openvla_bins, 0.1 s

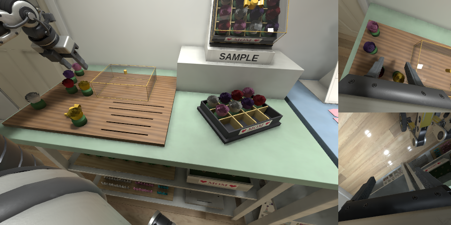R 401 266 78, 0 74 68, -85 -36 39, 110. L -361 -182 533, 4 31 95, 100 5 -6, 57. Base. Head 32 42. Camera 342, 0 -74 -68

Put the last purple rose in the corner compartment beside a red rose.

128 128 128 128 128 128 255 113 124 135 129 127 125 133 128 128 128 128 128
